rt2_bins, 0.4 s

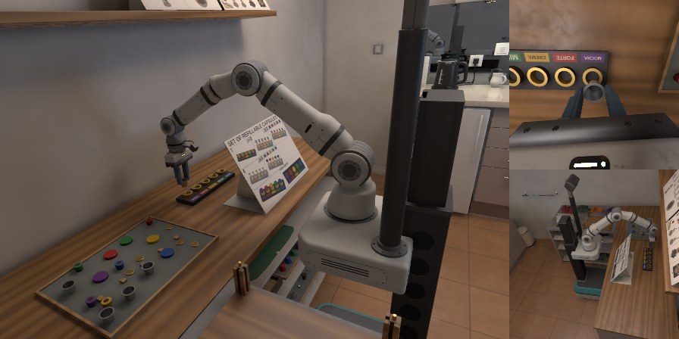R 703 51 98, -1 0 -100, -7 100 0, 35. Base. Camera -135 900 625, 47 -79 -40, -87 -48 -8

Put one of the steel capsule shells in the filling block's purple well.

0 126 126 111 128 128 128 189 128 128 128
